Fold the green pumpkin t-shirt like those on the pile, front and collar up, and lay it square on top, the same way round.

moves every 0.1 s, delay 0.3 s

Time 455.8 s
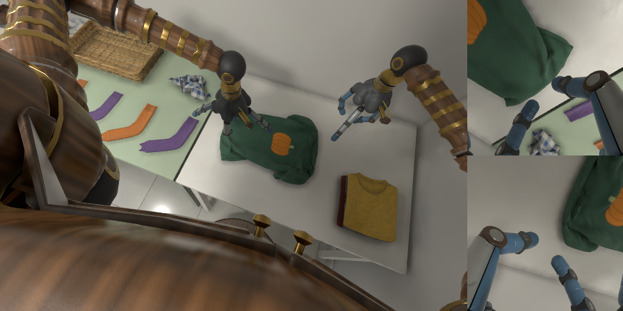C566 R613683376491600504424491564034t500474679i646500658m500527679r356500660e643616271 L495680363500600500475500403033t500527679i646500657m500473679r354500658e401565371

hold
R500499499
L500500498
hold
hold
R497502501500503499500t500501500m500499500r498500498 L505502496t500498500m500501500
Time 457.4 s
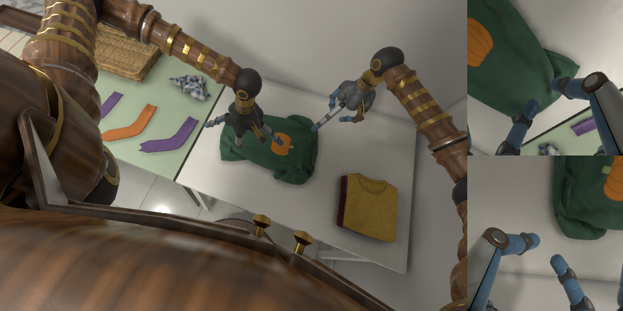C566 R604690382494600505446493584029t500476679i643500660m500525679r359500662e636620277 L507687354500600500472500404029t500524679i645500658m500476679r358500661e413573375

R480512513500518499500i505500496r497500497e482504517 L524514479500502499500
R480512513501518499500r497500497 L525514479500502500500
R481512513501518499500i502500498r497500497 L525514479500502500500
R481512512500517499500 L525514479e531518498
R482512512500517499500r495500496 L524514480500502499500e531516497
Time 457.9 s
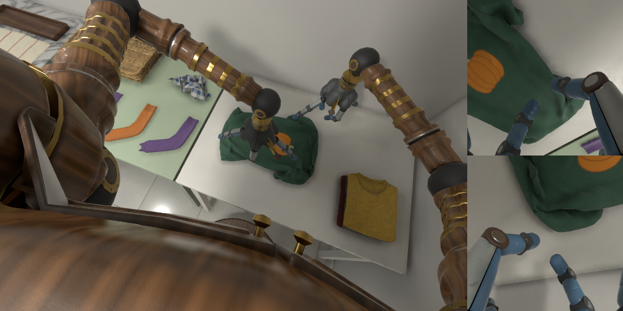C566 R595696389496600505473494596028t500476679i644500660m500524679r361500664e627623285 L519694344500600500469500405028t500524679i646500657m500476679r355500658e429583377

R482511512500516499500r494500495 L522513481e528516496
R483511511501516499500 L521512481500502499500e526515495
R484509511501515499500r495500496 L520511483e525513495
R485509509501513500500r495500496 L518510484
R487507508500511500500r495500496 L516509486500501500500
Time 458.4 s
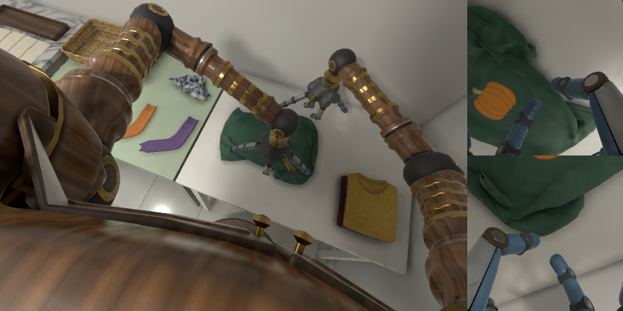C566 R584704397500600505509495599028t500476679i646500658m500524679r360500663e616626293 L534703333500600499466499406028t500524679i646500657m500476679r354500658e446592376

R489506507500510499500r497500497 L514508488500502500500
R490505506501509499500 L512507489
R492504505501507500500 L510505491
R496502502500504500500 L506502495
hold
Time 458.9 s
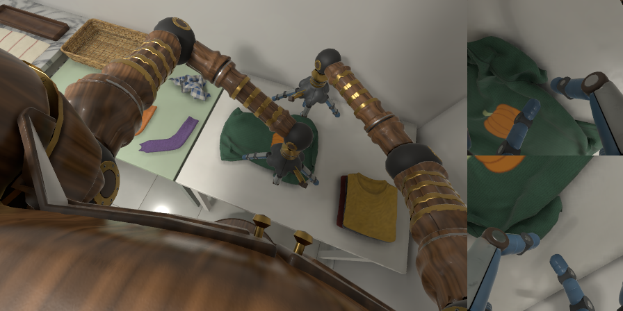C566 R577709402502600504532495595028t500476679i646500658m500524679r355500659e607627299 L543708325499600499463499407028t500524679i646500657m500476679r354500658e458599373

hold
L499500499
hold
hold
R498503499 L500504498
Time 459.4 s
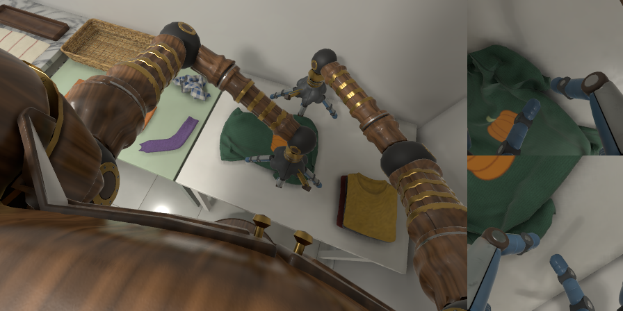C566 R576710404502600504537495593028t500476679i646500658m500524679r354500658e604627301 L545709324500600499463499407028t500524679i646500657m500476679r354500658e462601372

R497509499 L501509498e504503498
R495514499499500501500 L502514498501501500500
R494516498498500501500 L503516499
R494517498498500501500 L503518497
R495516498 L503518497500500499500
R495513498499500500500 L503515498
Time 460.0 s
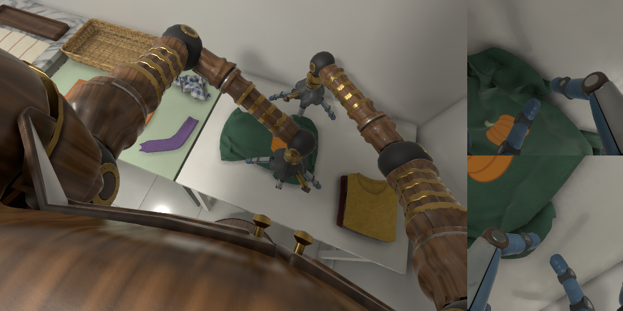C566 R575714404501600504537496593028t500476679i646500658m500524679r354500658e603628302 L546713323500600500463500407028t500524679i646500657m500476679r354500658e463603371

R496509498499500500500 L502511499e504504497
R498504499
R499501499 L500501499
hold
hold
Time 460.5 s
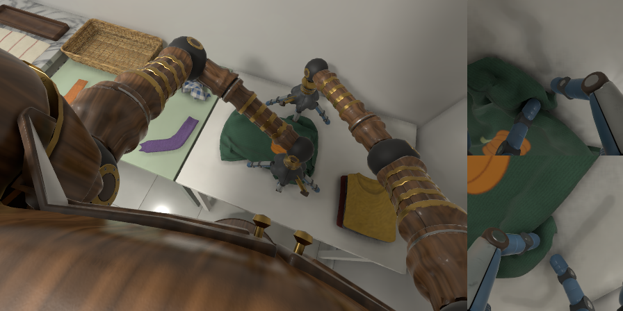C566 R572722403500600500537500593028t500476679i646500658m500524679r354500658e597629304 L548722323500600500463500407028t500524679i646500657m500476679r354500658e465608368

hold
R500499499
R500500499 L499500499
R500501499 L499501499
R500502499
R499503498 L500501499
R499502498
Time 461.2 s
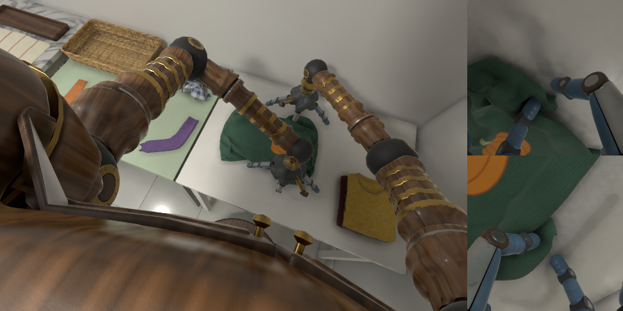C566 R572723403500600500537500593028t500476679i646500658m500524679r354500658e597629304 L548723323500600500463500407028t500524679i646500657m500476679r354500658e465608368

R500502499
R500502499 L499500499
R500503499t500502500m500498500 L499501499t500497500m500502500
Rt500504500m500495500 Lt500495500m500504500
R500501499t500503501 L500500500t500495500m500505500
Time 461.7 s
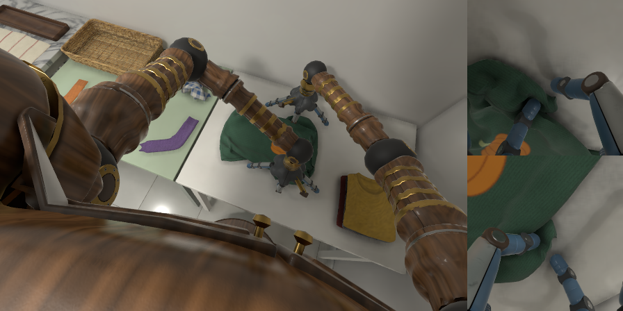C566 R572725403500600500537500593028t500476678i646500658m500524679r354500658e596629304 L548724323500600500463500407028t500524679i646500657m500476679r354500658e465609368

Rt500503501m500495500 Lt500495500m500505500
Rt500503501m500495500 Lt500495500m500505500
Rt500504501m500495500 Lt500495500m500505500
Rt500504501m500495500 Lt500495500m500505500
Rt500504501m500494500 Lt500495500m500506500
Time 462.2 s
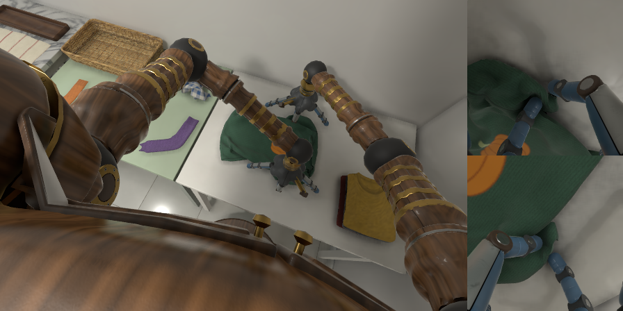C566 R572725404500600500537500593018t500482678i646500658m500519679r354500658e595629305 L548724323500600500463500407018t500519679i646500657m500481679r354500658e466609368

R500502499t500504501m500494500 L500501499t500495500m500506500
R500503499t500504500m500494499 Lt500495500m500506500
Rm500493500 L499501499t500495500m500506500
R499502499t500499500m500492501 Lt500494500m500507501
Rt500502499 L499502499t500492500m500502499
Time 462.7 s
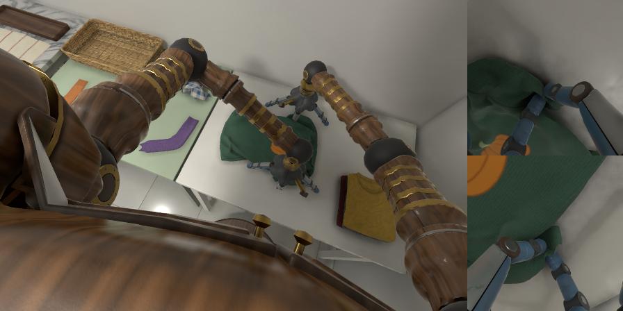C566 R572725404500600500537500593002t500490679i646500658m500512680r354500658e596629305 L548724323500600500463500407003t500511679i646500657m500488679r354500658e466609368

Rt500513493i496500503m500484488r503500503 Lt500486492i497500503m500518490r503500502
Rt500523487i493500506m500473477r508500506 L499503500t500476484i493500506m500533481r508500506
Rt500529481i492500506m500464467 L500502500t500470477i493500506m500544471r508500506
R500503498t500526483i492500506m500462469r508500506 Lt500468478i492500506m500542472r508500506
R500502498i492500506r508500506 Li492500506r508500506
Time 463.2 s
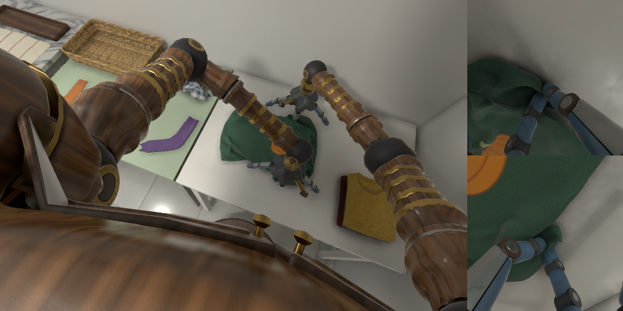C566 R572724404500600501537499593000t500488680i645500659m500507682r355500658e596629305 L548724323501600500463500407000t500509683i646500658m500490682r355500658e466609368

Ri492500505r508500505 L499501499500500500500i492500506r508500505
Ri492500505r508500505 L499502499i492500505m500539471r508500505
Ri492500505r508500505 Li492500505r508500505
R500503499i492500505r508500505 Li492500505r507500504
Ri491500505r509500505 Li492500505r507500504
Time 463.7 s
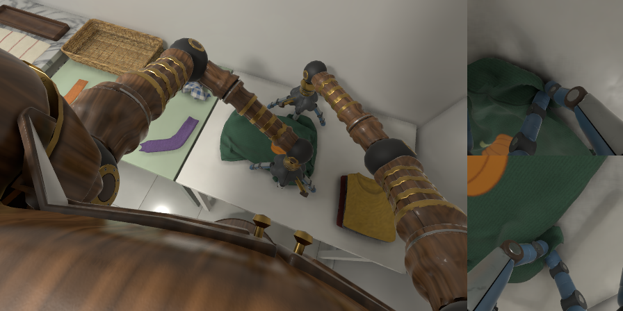C566 R572724404500600501537499593000t500492678i632500668m500511681r368500668e596629304 L548724323500600501463501407000t500513683i634500667m500496681r368500668e466609368

Ri492500504r508500504 Lr507500504
Ri494500503r506500503 Lr506500503
Ri496500502r504500502 Lr506500503
hold
L499503499r502500501
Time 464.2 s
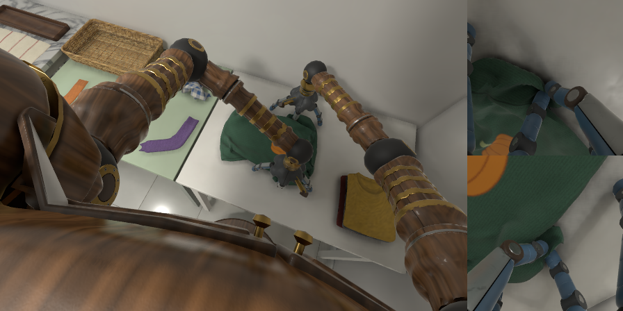C566 R572724404500600501537499593000t500492678i620500675m500511681r381500675e596629305 L548724323501600501463501407000t500513683i622500675m500496681r379500674e466609368

hold
L499502499
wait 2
R502500500501501500500 L499499497500501500500
R504497502502503500500 L499497494500503500500
R505492503503504499500 L499493492500505500500
R505488503504505499500 L499490491500505501500
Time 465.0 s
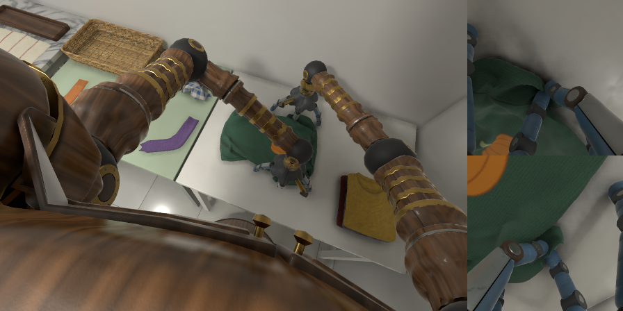C566 R572724404500600501537499593000t500493678i616500677m500511681r384500677e596629305 L548724323501600501462501407000t500513683i621500676m500496681r384500677e466609368

R506488503504506499500 L500489490500505501500
R507489503504506499500 L500490491500505500500
R505490503503504499500 L499491492499505500500
R503493503502503499500 L499493494499504501500
R502496502
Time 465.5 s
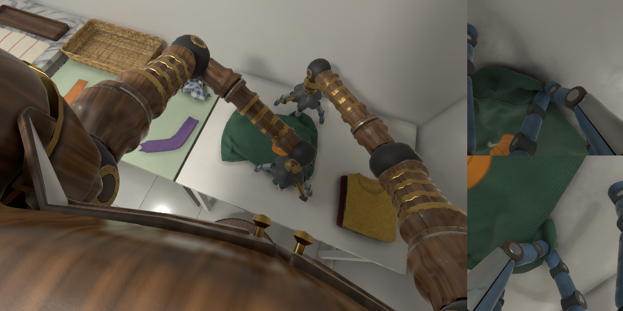C566 R576720406502600507546493589000t500493678i616500677m500511681r384500677e599630302 L548720319500600501454501411000t500513683i621500676m499496681r384500677e467607369

hold
hold
R499499498
hold
R500499499
R501499501501500499500 L499499497
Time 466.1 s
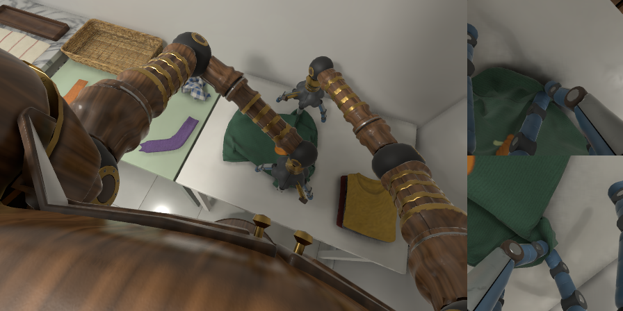C566 R577718408503600509549490587000t500493678i616500677m500511681r384500677e600630301 L547717317499600500450499413000t500513683i621500676m499496681r384500677e468605369

R502499502502500499500 L499499494
R503499503 L499499493501501499500e504499500
R504498503502500499500 L499499493
R503498503 L499499493500501500500
R503499503502499499500 L499500493
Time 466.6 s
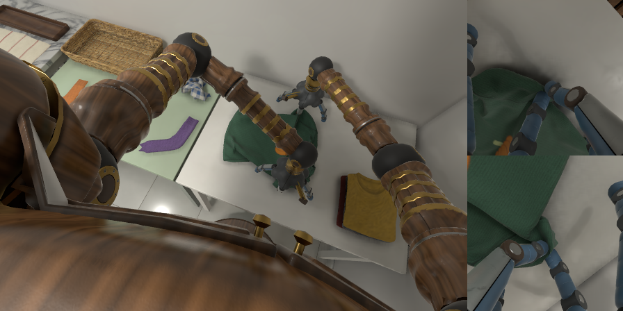C566 R578718408504599510549489587000t500493678i616500677m500511681r384500677e601630301 L547717316499600500451499413000t500513683i621500676m499496681r384500677e468606369

R503499503 L499500493
R504499502502500499500 L499500493500501500500
R503498503 L499499493
R503498503502500499500 L499499493
R503498504502499499500 L498499493
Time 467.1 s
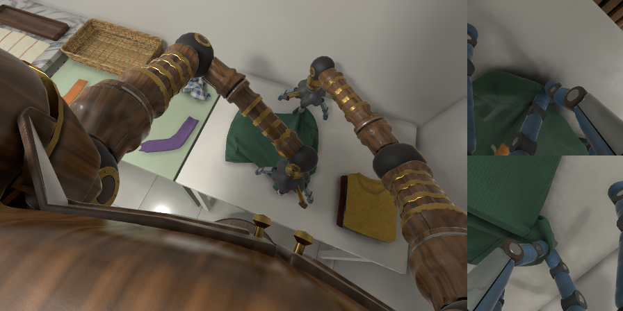C566 R579717410505599513548486587000t500493678i616500677m500511681r384500677e601629301 L547717313500600500449500414000t500513683i621500676m499496681r384500677e470606368

R504499503 L498500493500501500500
R504499503502500499500 L499500493
R504499503 L499499493
R503498503502500499500 L498499492500501500500
R503498504502499499500 L498499492
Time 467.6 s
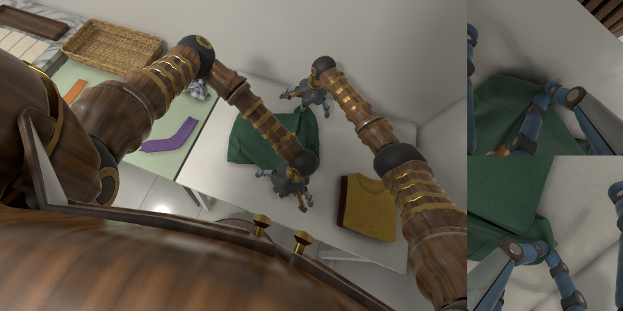C566 R581717413506599516547483587000t500493678i616500677m500511681r384500677e601629301 L547717310500600500448500414000t500513683i621500676m499496681r384500677e471606368

R499499498500500500500 L499499500500500500500
hold
L499500500
hold
R500498500501500500500
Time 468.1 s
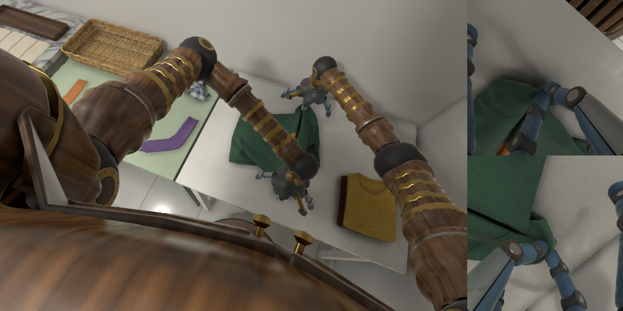C566 R583717414507598517547482587000t500493678i616500677m500511681r384500677e601629301 L547717308500600501447501415000t500513683i621500676m499496681r384500677e472607367

hold
R500499500
hold
hold
hold
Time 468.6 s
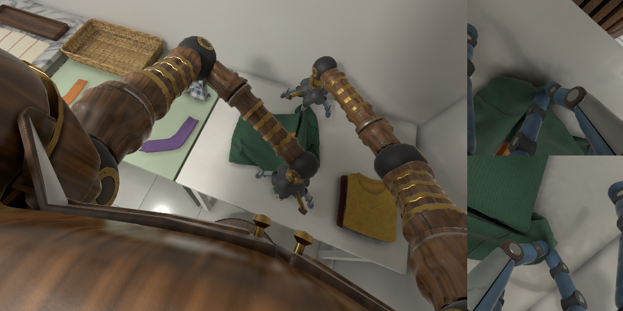C566 R583717413507598517547482586000t500493678i616500677m500511681r384500677e601629301 L547717309500600501448501415000t500513683i621500676m499496681r384500677e471607367

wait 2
R499502499500500500500 L499504498499500500500
R499506498499499501500 L499508499
R499508498498499501500 L499510499
R499507499498499501500 L499509500
R499504499 L499506499
R499501499499500500500
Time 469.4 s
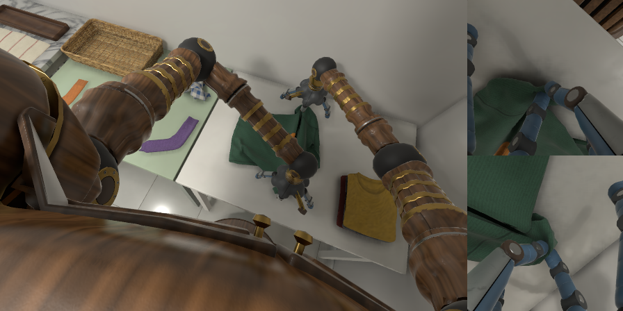C566 R583718413507598517547482587000t500493678i616500677m500511681r384500677e601629301 L547718309500600501448501415000t500513683i621500676m499496681r384500677e471608367

hold
hold
L499499499
hold
Rt500523484m500461470 Lt500466478i500500499m501538472r499500500
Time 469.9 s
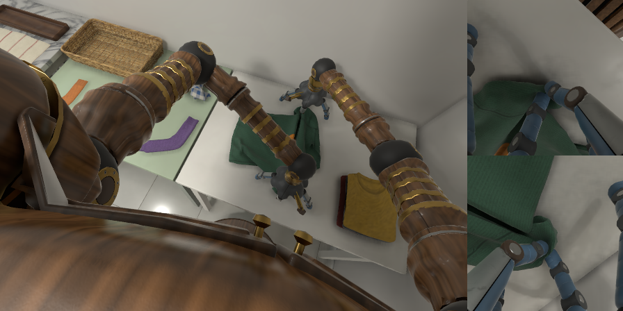C566 R582721413505599513546486588000t500493678i616500677m500511681r384500677e599629303 L547721309500600500448500415000t500513683i621500676m499496681r384500677e471610366

R500498500t500513490i509500495m500474480r491500495 L499499498t500479486i508500495m501523484r491500496
R501498501t500495497i522500487m500498493r478500487 L499499497501500500500t500499494i515500490m501498495r480500489
R501498502t500483502i522500486m500514499r478500486 L499499496t500511497i519500488m501481499r479500487
R501498503t500482502i516500489m500515499r484500489 L498499495t500516500i518500487m501481498r483500488
R501499503t500487501i512500491r488500491 L497499495t500512500i512500491m501479499r487500490
R500499502t500496500m500505501 L498500496t500503499m500491500
R500499501t500501500 L498500497m500498501
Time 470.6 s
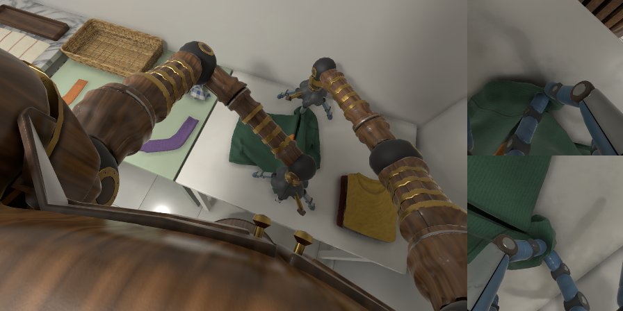C566 R583721414505599513546486588007t500485678i634500667m500512677r366500667e598628303 L547721309500600501448501415004t500514679i634500667m499490679r367500668e471610366

R501499501 L498500497
Lt500499500m500502500
hold
L500499499
hold
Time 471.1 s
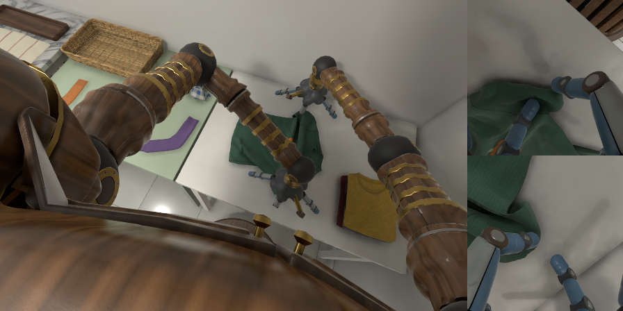C566 R583721415505599513546486588031t500475679i646500658m500525679r354500658e597627305 L546721307500600501448501415032t500526679i646500658m500474679r354500658e471611366

R499497499 L499497499e501496502
R500488500 L499488498e500492504
R501479502 L498480497e499489505
R501476502 L498477497e498488506
R499478501 L498479497e498489506
R500481500 L498481498e498491505
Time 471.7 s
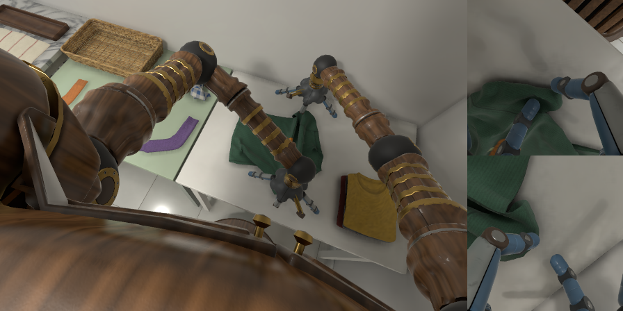C566 R584720416505599513546486588030t500475679i646500658m500525679r354500658e598626305 L546720307500600501448501415030t500525679i646500658m500475679r354500658e472609366

R500483499499500500500 L498483500e497491505
R501485496498500501500 L496486502500499500500e495491505
R502485494497499501500 L492487504500498500500
R505486491497499501500 L488487507500498500500
R506486489497498501500 L484487510499498500500
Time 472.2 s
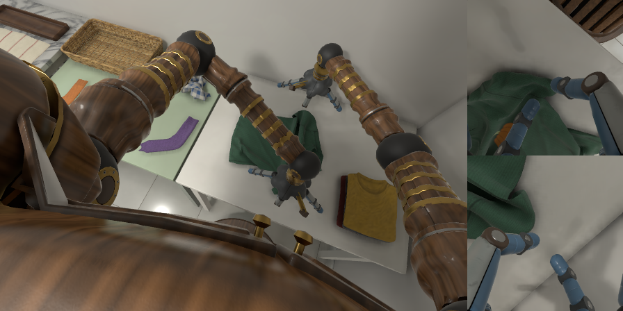C566 R584709417505599514546485588030t500475679i646500658m500525679r354500658e601624305 L545709306501600501448501415030t500525679i646500658m500475679r354500658e471604369

R508487486497498501500 L480488513499498501500
R510487483497499501500 L477489516500498501500e474486509
R511488481497499501500 L474489518500498500500e470483509
R512489479497499501500 L472489519500498500500e465483508
R512489478497499501500 L470489522500498501500e461483507
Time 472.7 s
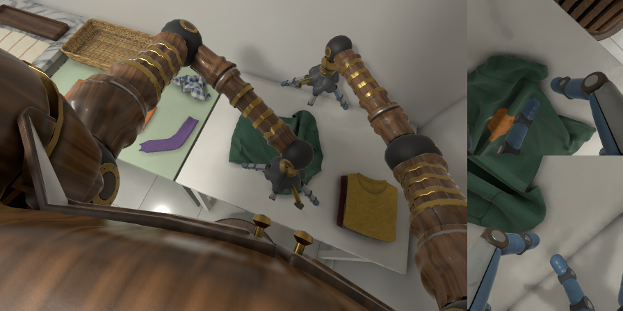C566 R587701412503600509544491589030t500475679i646500658m500525679r354500658e606623303 L538701311500600500451500413030t500525679i646500658m500475679r354500658e461599373

R512490476497498501500e515500489 L468490523500498501500e460481505
R512490475497498501500 L467490524500498500500e458478504
R512491475497499501500 L466491525500498500500
R511492475496499501500 L466492526500498501500
R511492475496499501500 L466492526500498501500e458479497
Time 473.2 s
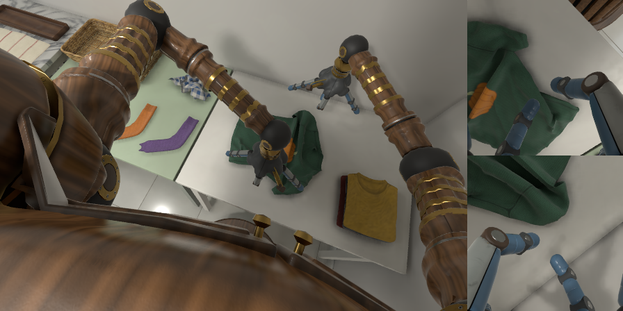C566 R594695400501600504542496591030t500475679i646500658m500525679r354500658e615625295 L523695322500600500454500411030t500525679i646500658m500475679r354500658e442589377

R510493475497499501500 L467493527500498501500e462476496
R508495475497498501500 L468493527500498501500e463477494
R507496475496498501500 L469494526500498500500e463478492
R506496477497499501500 L470495526500497500500
R503497478497499501500 L473496525
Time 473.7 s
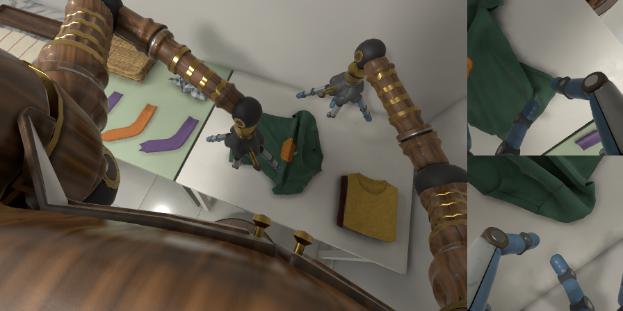C566 R600691387500600500540500592030t500475679i646500658m500525679r354500658e623628285 L504691337500600500457500410030t500525679i646500658m500475679r354500658e418578376

R501498478 L476496524500498501500
R500498478498500501500 L478498523500498501500e481485493
R500498477e506504487 L482499522500498500500e486487494
R499498475e511499487 L486499522
R498498474498500500500e514495486 L489499525
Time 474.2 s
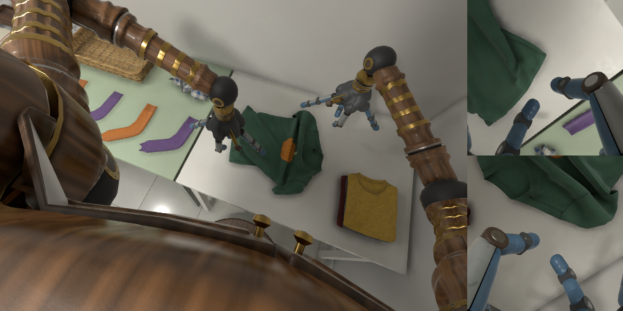C566 R602689375498600495537505593030t500475679i646500658m500525679r354500658e627632277 L489689351500600499461500408030t500525679i646500658m500475679r354500658e400568371

R496498474e516492487 L492499528
R495499473e517490486 L495499531
R495499472499500501500e520486486 L498499535
R494498471498500501500e522481487 L501499537
R494498471498500501500e519485487 L503500539
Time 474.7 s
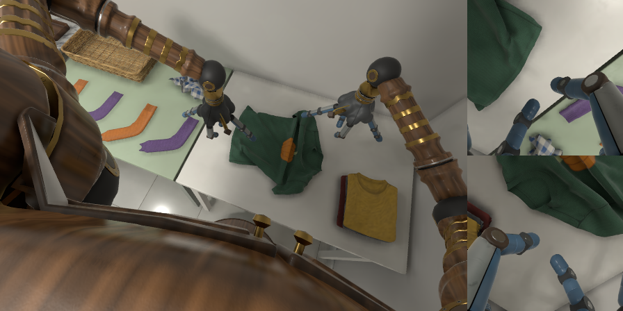C566 R601688362498600494537507593030t500475679i646500658m500525679r354500658e633632267 L482688366500600499462499407030t500525679i646500658m500475679r354500658e394562368

R493499470e513492485 L504499542
R491499470498500502500e513490486 L506499543
R490498470e512490486 L508499543
R489499469e506498485 L509499544
R490499472e502504485 L508499539
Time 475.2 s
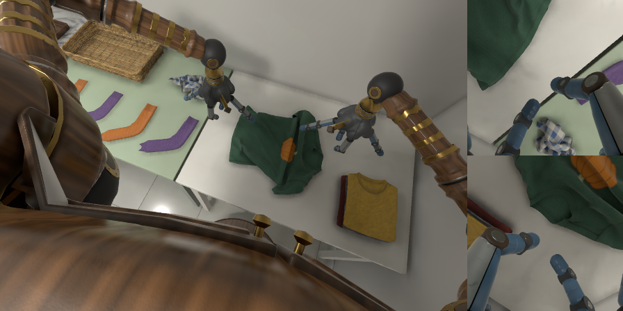C566 R598688346498600492537508592030t500475679i646500658m500525679r354500658e643626257 L482688387500600499462499407030t500525679i646500658m500475679r354500658e396560369

R494499483 L504499522
L501499506
hold
R500499499499500500500
R496499499t500501500m500498499e500497506 L501500499t500499499m500502499
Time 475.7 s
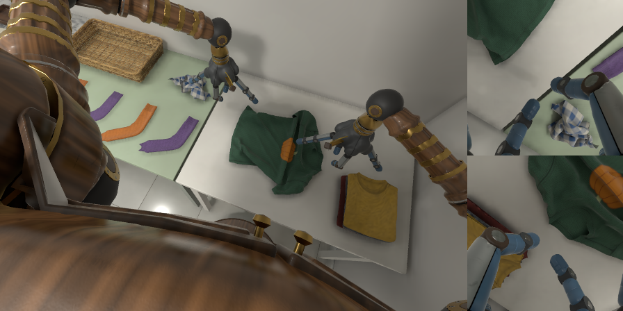C566 R593688333496600491537509592030t500475679i646500658m500525679r354500658e646625248 L486688407500600499462499407030t500525679i646500658m500475679r354500658e404563372

R482500497m500499500e503489514 L505503500t500499500m500501500
R468501495e501491519 L509505500
R461501494e493501519 L513508502
R460501495501500500500e487509517 L516509503
R461502496e485511518 L518510503501500500500
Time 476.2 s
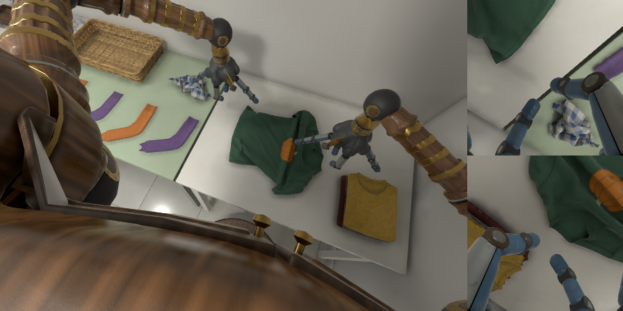C566 R589688332496599490537510592028t500476679i646500658m500524679r354500658e647623251 L487689408500600499462500407028t500524679i646500658m500476679r354500658e405564373

R462503496e484512519 L520512503
R462503497e483511520 L522513504
R462504498e481510520 L523513505
R463505500501500500500e480510520 L524514505501499500500
R463505501e480510521 L523514505
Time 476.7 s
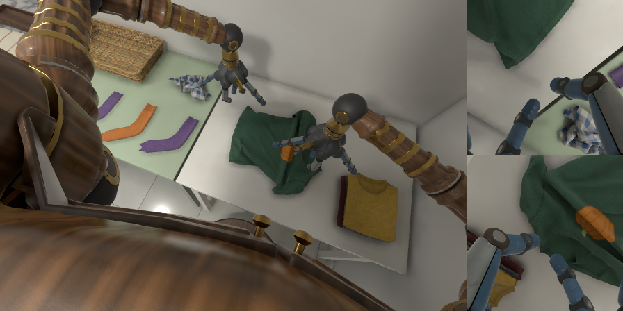C566 R568689330497600491537509592028t500476679i646500658m500524679r354500658e641627260 L496695410500600500463500407028t500524679i646500658m500476679r354500658e414569376

R464505501 L522513503501500500500
R465505503501499500500 L521511504
R464505504 L519511503
R464506505502500500500 L516510503
R465507505e476506519 L513507502
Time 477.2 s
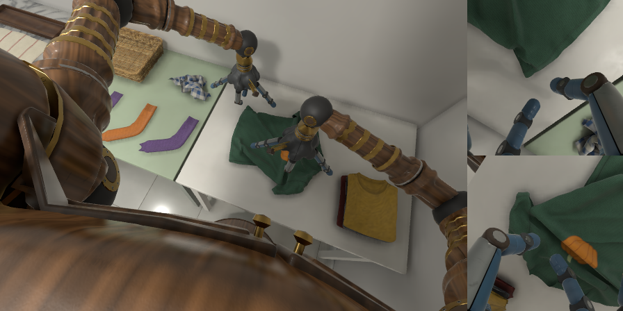C566 R548692331497600491537509592028t500476679i646500658m500524679r354500658e630632271 L508703413500600500463500407028t500524679i646500658m500476679r354500658e427577378

R465508505e476504520 L510505501501500500500
R465509507e475504519
R465511507502500500500e474505518 L502500499
R466511507 L500499499
R466512508
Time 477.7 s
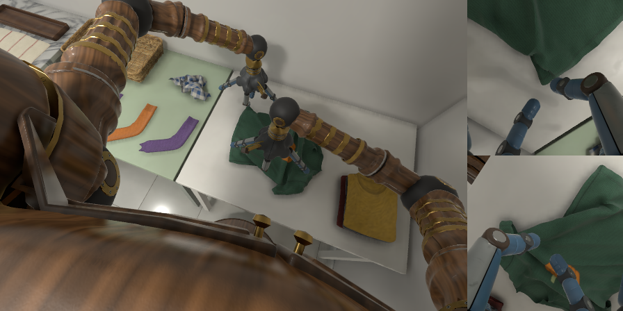C566 R528696334498600493537508593028t500476679i646500658m500524679r354500658e616636282 L517708415500600500463500407028t500524679i646500658m500476679r354500658e436583378

R466512510
R466514510502500501500e472501516
R467514510e473499516
R471513510502500500500
R483507506
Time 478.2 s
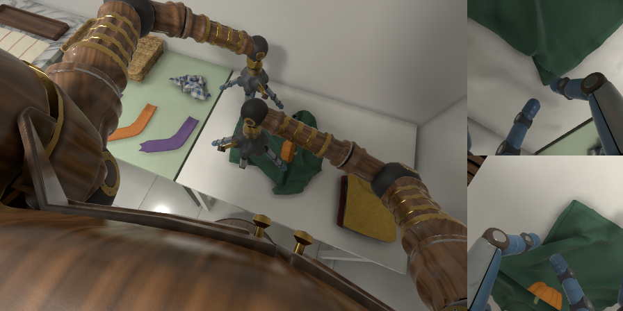C566 R511702338499600493537507593028t500476679i646500658m500524679r354500658e601639292 L517708415500600501463500407028t500524679i646500658m500476679r354500658e436583378

hold
hold
hold
hold
hold
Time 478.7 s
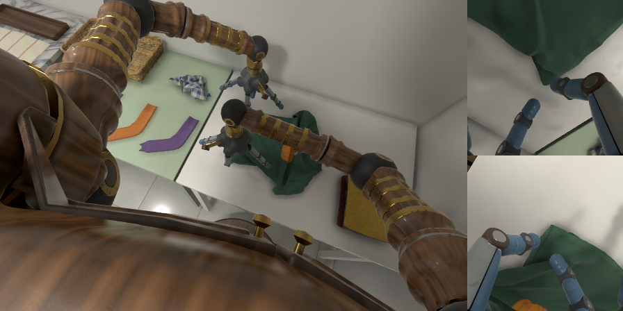C566 R498708343500600495537505593028t500476679i646500658m500524679r354500658e590638298 L517709415500600501463500407028t500524679i646500658m500476679r354500658e437583377

hold
R501500499
hold
hold
Rt500499500 Lm500501500
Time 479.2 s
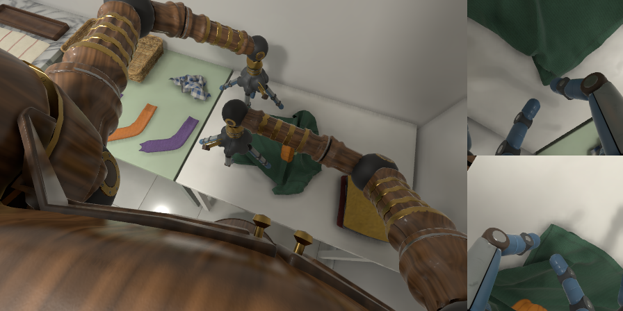C566 R498708343499600495537505593028t500476679i646500658m500524679r354500658e590639298 L517709415500600501463500407028t500524679i646500658m500476679r354500658e436583378

R500504498501500500500m500501500 L501504500
R499510497 L501509501
R499515497501500500500 L501514502
R500518498502500500500 L501517503e511515497
R500519497503500500500 L501519503e512515497
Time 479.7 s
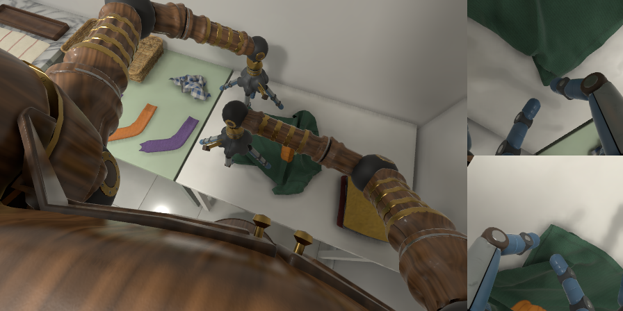C566 R498710343499600496537504593029t500476679i646500658m500524679r354500658e590639297 L517710416500600501463500407027t500524679i646500658m500477679r354500658e437584378

R499518496 L501518502e512516497
R499516497502500500500 L501515502e509515496
R500511498 L501511502500500499500t500499500e508512497
R500506498 L501506500e506508498
R500501498501500500500
